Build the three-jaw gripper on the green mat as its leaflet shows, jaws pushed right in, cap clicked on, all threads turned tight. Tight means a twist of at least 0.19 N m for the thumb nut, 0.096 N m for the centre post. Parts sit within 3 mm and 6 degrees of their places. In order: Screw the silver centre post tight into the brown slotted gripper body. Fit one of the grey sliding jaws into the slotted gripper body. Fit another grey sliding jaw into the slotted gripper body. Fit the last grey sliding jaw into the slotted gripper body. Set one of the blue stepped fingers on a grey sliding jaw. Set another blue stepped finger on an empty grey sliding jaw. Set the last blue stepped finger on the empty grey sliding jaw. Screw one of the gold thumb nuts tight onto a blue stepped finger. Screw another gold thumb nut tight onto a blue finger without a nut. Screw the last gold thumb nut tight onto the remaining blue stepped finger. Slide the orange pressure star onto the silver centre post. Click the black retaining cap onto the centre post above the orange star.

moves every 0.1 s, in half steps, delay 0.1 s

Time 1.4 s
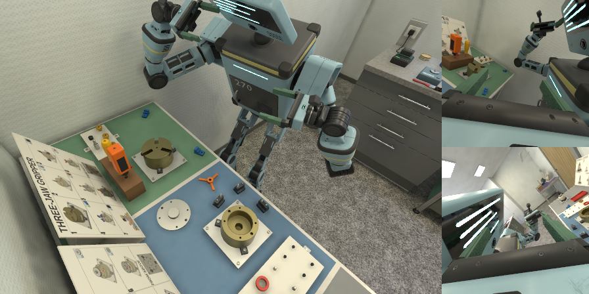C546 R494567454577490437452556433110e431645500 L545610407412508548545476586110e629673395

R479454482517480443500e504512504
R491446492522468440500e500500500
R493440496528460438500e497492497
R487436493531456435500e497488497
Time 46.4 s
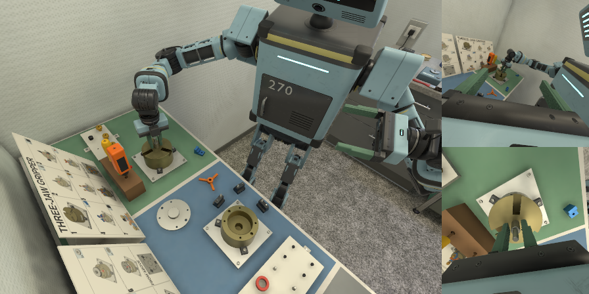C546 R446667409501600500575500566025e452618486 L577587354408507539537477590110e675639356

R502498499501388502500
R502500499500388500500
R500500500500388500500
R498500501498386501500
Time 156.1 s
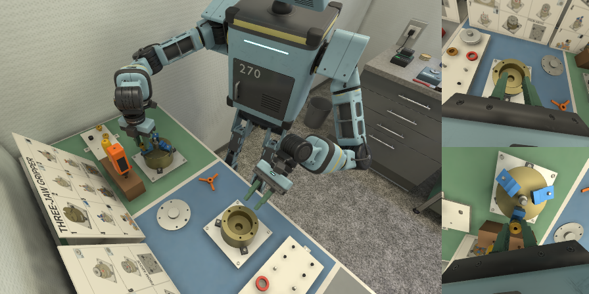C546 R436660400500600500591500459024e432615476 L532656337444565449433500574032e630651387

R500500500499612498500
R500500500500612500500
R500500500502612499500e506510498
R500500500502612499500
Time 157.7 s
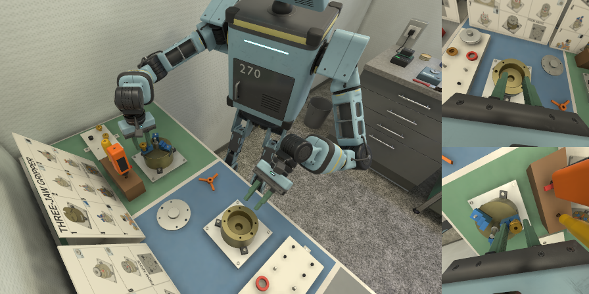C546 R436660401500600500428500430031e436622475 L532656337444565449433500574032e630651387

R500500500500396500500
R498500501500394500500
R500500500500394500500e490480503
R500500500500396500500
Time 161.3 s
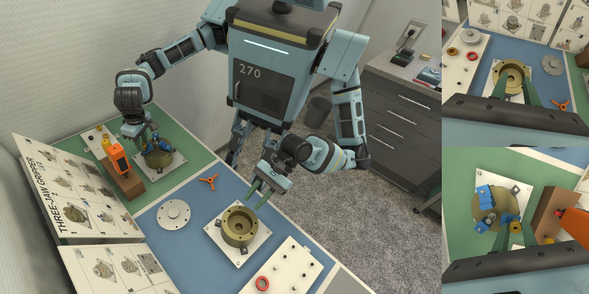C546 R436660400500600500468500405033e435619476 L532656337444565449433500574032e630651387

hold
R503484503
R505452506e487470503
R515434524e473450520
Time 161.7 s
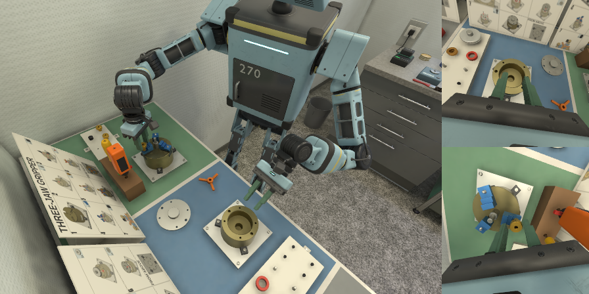C546 R436657401501600500468500405033e434619476 L532656337444565449433500574032e630651387

R533444553e464444548
R550472576e467462566
R555498585e475488570
R543512568500500497500
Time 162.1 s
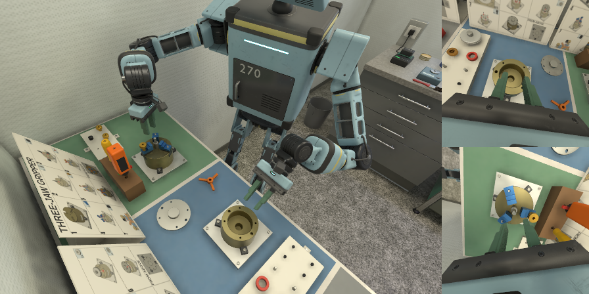C546 R445648415499600499468499405033e427609488 L532656337443564449433500574032e630651387

R522510533
hold
hold
hold
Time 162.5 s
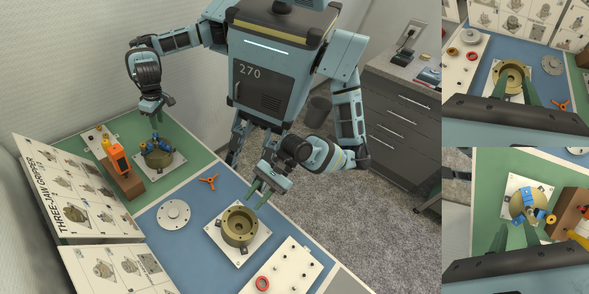C546 R448649419500600499468500405033e426610491 L532656337444565449433500574032e630651387

B502502500
B507508500
B514516500
B520523500
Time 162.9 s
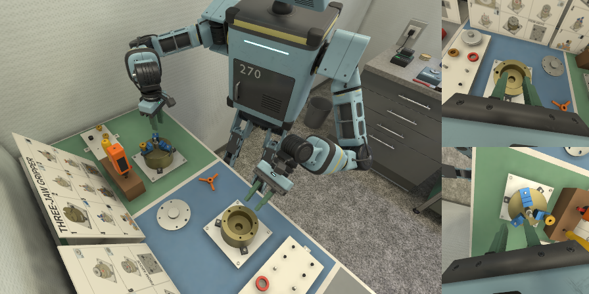C546 R449649418501600499468500405033e427610490 L532655335444564448433501574032e631651385

B525529500
B527531500
B526530500
B522525500
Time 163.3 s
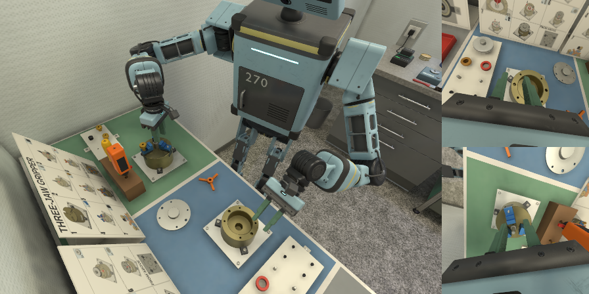C546 R454649401501600500468500405033e431610475 L537656319444565449433500574032e635651371

B517519500
B510511500
hold
hold
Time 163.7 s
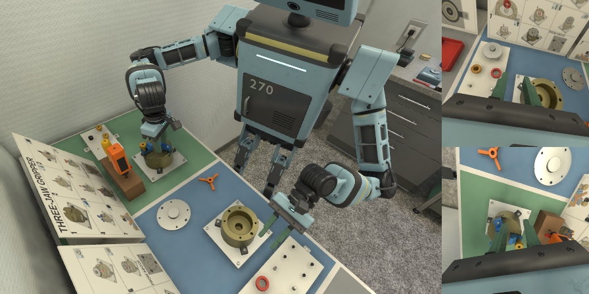C546 R456650391501600500468500405033e434610464 L540656309443565449433500574032e638651359

hold
hold
hold
hold
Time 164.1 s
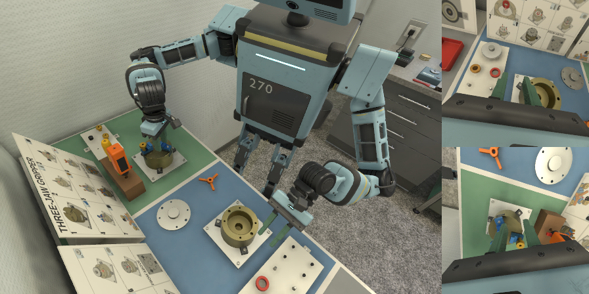C546 R456649392501600500468500405033e434610464 L540656310444565449433500574032e638651360

hold
hold
R474498516500486500500
R446496532500470500509
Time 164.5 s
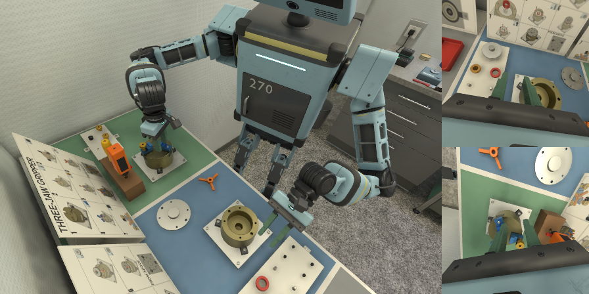C546 R456649392501600500469500405033e434610464 L540656310444565449433500574032e638651360

R420500548500458500500
R407506557498450501500
R399514560498446501500
R395518561501442502500
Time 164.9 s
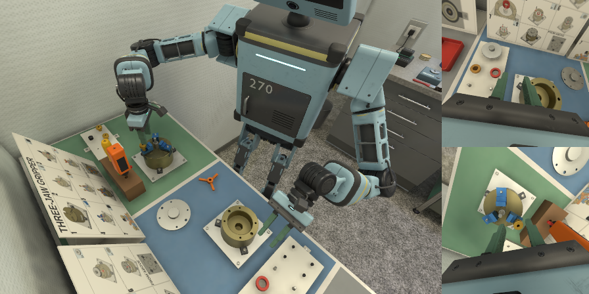C546 R438650403501600499501499400042e432607476 L540656310443565449433500574032e638651360

R395522564501442502500
R396524563500444503500
R396530563500444503500
R398534561501442502500e502488534
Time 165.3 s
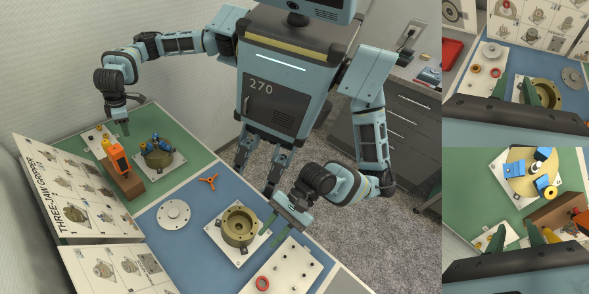C546 R413656418500600500547499412042e431605492 L540656310443565449433500574032e638651360

R400540562501444502500
R405544558501446502500
R413552554501450502500
R423558548501454502500
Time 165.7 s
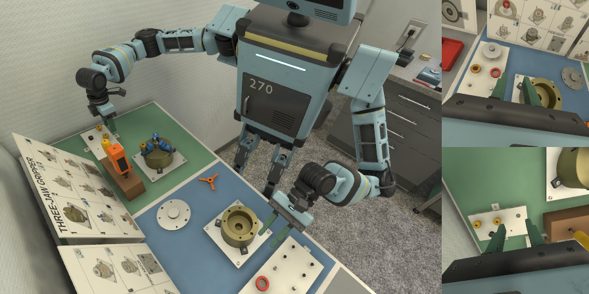C546 R395664429501600500575500433042e432604495 L540656310444565449433500574032e638651360

R441556536501466502500
R459552526501476502500
R479538512498486501500
R491526505498494501500
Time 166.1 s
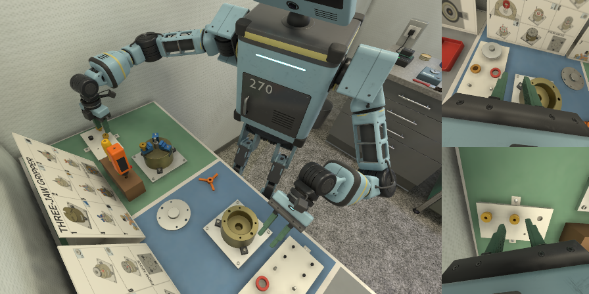C546 R383675436500600500588500452042e432607493 L540656310444565449433500574032e638651360

R496510501
hold
hold
hold
hold
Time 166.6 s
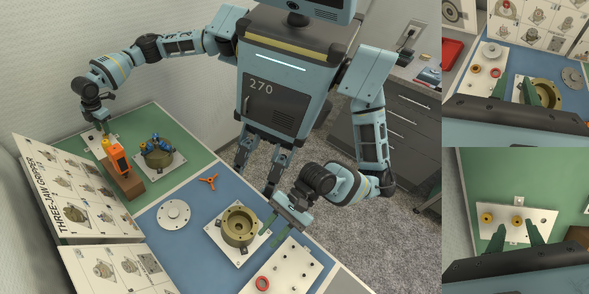C546 R382677436500600500588500453042e432609493 L540656310444565449433500574032e638651360

R502518496502498499500
R502536493
R503542495
R500532500501500502500
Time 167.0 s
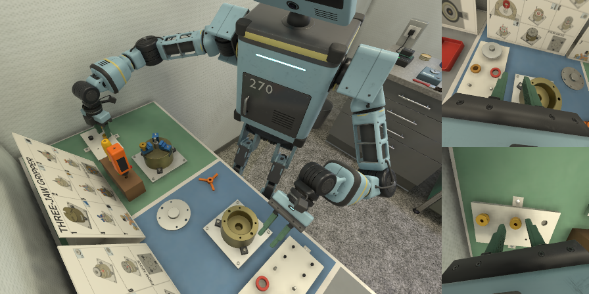C546 R383682435501600500589500454042e432610491 L540656310444565449433500574032e638651360

R500518500
hold
hold
R500500500500500500460
R500500500500500500460
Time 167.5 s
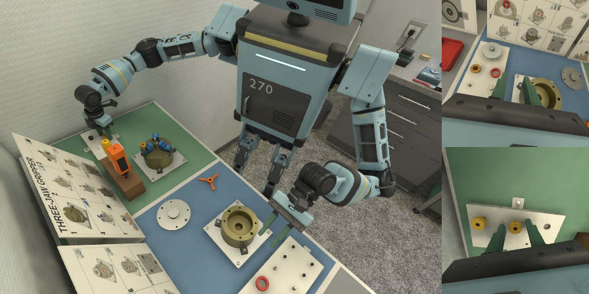C546 R383685435500600501589500454042e433612490 L540656310444565449433500574032e638651360

R500500500500500500460
hold
hold
hold
R503480500500496500500
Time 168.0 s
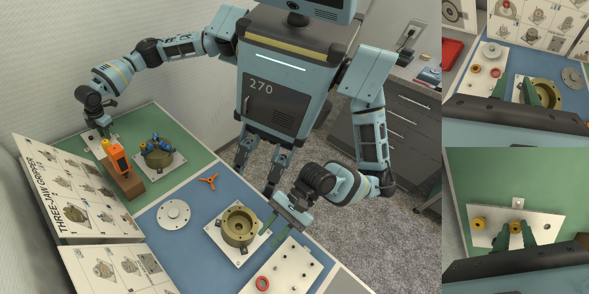C546 R383685435500600501589500454024e433612490 L540656310444565449433500574032e638651360

R509460498500486500500
R519442495500468500500
R530436493500450500500
R542440488499432498500e497468528
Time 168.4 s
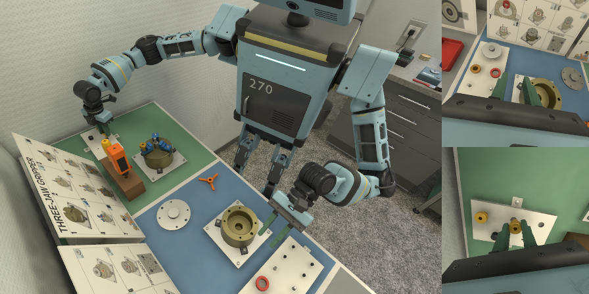C546 R385676434499600500595501469024e432608495 L540656310444565449433500574032e638651360

R549450488500420497500
R554460487502414499500
R554466487500412500500
R554472487500410500500
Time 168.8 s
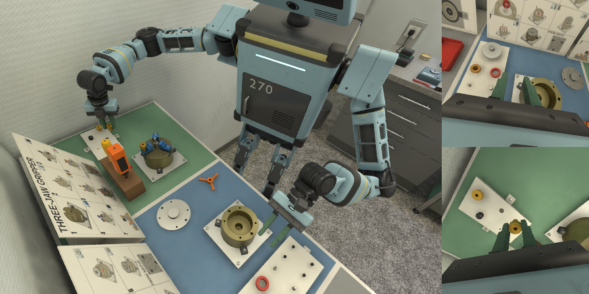C546 R395667432500600500598500520024e432604499 L540656310444565449433500574032e638651359

R553476485502412499500
R553480485502412499500
R554482487500412500500
R554482487499412498500
